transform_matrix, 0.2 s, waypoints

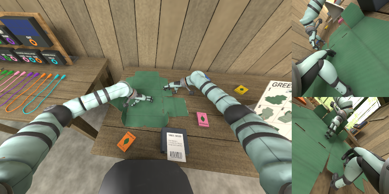R 610 -165 17, 6 25 -97, 20 95 25, 30, tips 13 9 91, 13 68 92, 5 37 63. L 515 25 -2, 1 -2 -100, -23 97 -2, 81, tips 13 31 89, 18 -110 90, 4 -111 91. Base. Head 0 44. Camera 150 -1 558, 61 0 -79, 0 -100 0
right matrix: -0.978 0.202 0.058 0.610 0.210 0.946 0.248 -0.165 -0.004 0.254 -0.967 0.017; gripper: 0.030; thumb: 0.013 0.009 0.091; index: 0.013 0.068 0.092; middle: 0.005 0.037 0.063
left matrix: -0.972 -0.233 0.014 0.515 -0.234 0.972 -0.016 0.025 -0.010 -0.019 -1.000 -0.002; gripper: 0.081; thumb: 0.013 0.031 0.089; index: 0.018 -0.110 0.090; middle: 0.004 -0.111 0.091
base: 0.000 0.000 0.000
head: 0.001 0.766

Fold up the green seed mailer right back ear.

right matrix: -0.978 0.194 0.081 0.610 0.210 0.897 0.390 -0.155 0.003 0.398 -0.917 0.037; gripper: 0.028; thumb: 0.013 0.012 0.090
left matrix: -0.972 -0.233 -0.003 0.515 -0.233 0.972 0.019 0.028 -0.001 0.019 -1.000 -0.014; thumb: 0.014 0.030 0.091; middle: 0.004 -0.093 0.099
head: -0.002 0.762
